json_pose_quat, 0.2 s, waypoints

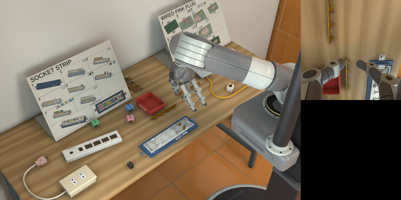R 510 109 78, -2 -1 -100, -100 -4 2, 25, tips 0 -26 176, 30 124 158, 0 23 178, -30 124 157. Base. Camera -527 1008 1318, 60 -42 -68, -58 -82 0
{"arm": {"position": [0.510, 0.109, 0.078], "rotation": [0.010, 0.720, -0.694, -0.006], "gripper": 0.025, "thumb": [0.000, -0.026, 0.176], "index": [0.030, 0.124, 0.158], "middle": [0.000, 0.023, 0.178], "ring": [-0.030, 0.124, 0.157]}, "base": [0.000, 0.000, 0.000]}

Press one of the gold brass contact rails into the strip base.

{"arm": {"position": [0.520, 0.095, 0.079], "rotation": [0.009, 0.720, -0.694, -0.005], "gripper": 0.026, "thumb": [0.000, -0.026, 0.175], "index": [0.030, 0.125, 0.157], "middle": [0.000, 0.024, 0.178], "ring": [-0.030, 0.125, 0.157]}}
